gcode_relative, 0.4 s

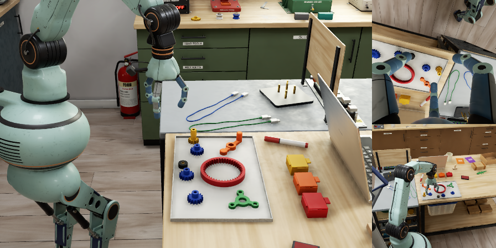R -103 -503 1039, -1 1 -100, 98 20 -1, 90, tips 0 -58 147, 44 25 147, -44 25 147. Base. Camera -1126 -1081 1621, 79 39 -48, 44 -90 0

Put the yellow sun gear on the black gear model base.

G91 G1 X58.5 Y-45.9 Z-39.1 A0.0 B0.0 C0.0 S57.5
M100 (thumb) 0.0 12.1 0.0
M100 (index) -12.5 -6.9 0.0
M100 (middle) 12.5 -6.9 0.0
